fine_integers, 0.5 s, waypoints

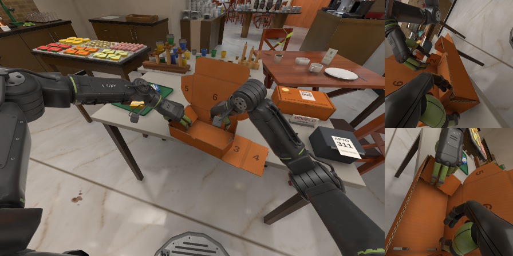R 522 -67 887, 13 -23 -96, 72 69 -7, 27, tips 15 26 125, 23 67 125, 7 67 125, -10 41 64, -22 39 58. L 557 117 842, 34 -16 -93, 28 96 -6, 54, tips 15 -20 124, 24 -88 126, 7 -91 125, -10 -40 65, -22 -39 58. Base. Head 6 45. Camera 104 9 1283, 70 7 -71, 10 -99 0
52240,-6676,88706,11373,26884,-2431,2674,1542,2553,12476,2346,6710,12501,678,6744,12498,-993,4117,6371,-2169,3930,5779,55681,11681,84231,3727,27470,-1558,5438,1539,-2027,12417,2370,-8827,12576,664,-9102,12516,-972,-3990,6468,-2160,-3927,5808,0,0,0,1030,7856

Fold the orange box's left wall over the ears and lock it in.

50904,-4748,84299,6563,29173,-663,2643,1543,2541,12471,2329,6778,12503,673,6791,12462,-995,3999,6588,-2160,3928,5888,55704,11716,84163,3725,27472,-1535,3558,1531,-2508,12370,2367,-8320,12581,660,-8655,12517,-973,-4092,6296,-2142,-3922,5790,-5,3,0,1014,7850
